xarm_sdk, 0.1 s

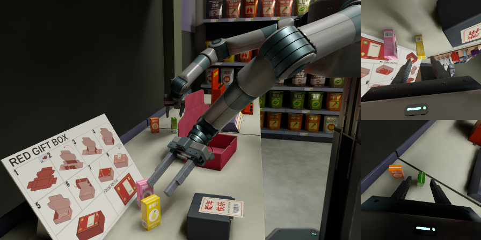R 717 -359 118, 12 -67 -73, -98 -18 0, 65. L 732 440 110, 59 61 -53, -72 70 0, 64. Base. Camera 663 1136 499, 1 -96 -27, -100 -1 -1
right.set_servo_cartesian([716.6, -358.7, 118.0, 179.9, -42.8, -79.7])
right.set_gripper_position(429)
left.set_servo_cartesian([731.6, 440.4, 110.2, -179.8, 57.9, -134.1])
left.set_gripper_position(427)
base.move(0.0, 0.0, 0.0)

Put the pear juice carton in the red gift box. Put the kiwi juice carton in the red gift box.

right.set_servo_cartesian([720.2, -378.5, 79.0, 179.9, -42.9, -80.6])
left.set_servo_cartesian([744.6, 453.0, 75.9, -179.7, 57.9, -133.9])
